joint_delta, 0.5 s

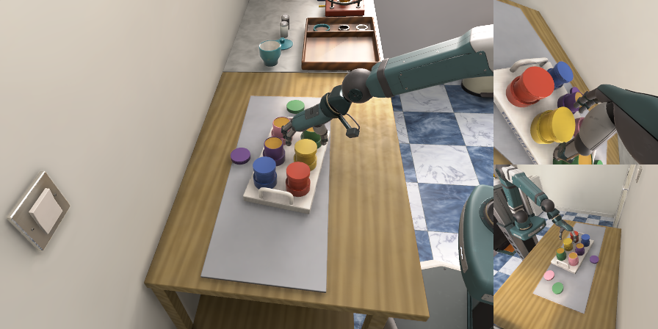R joints 4 7 113 21 -23, 582 -36 118, 6 -24 -97, 97 24 0, 78, tips 15 0 124, 21 94 126, 4 93 126. Torso joints 489. Base. Camera 400 683 806, 32 -62 -72, -92 -37 -10

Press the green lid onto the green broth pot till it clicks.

R599586368545488499t500500500i500500500m500500500 B500500500
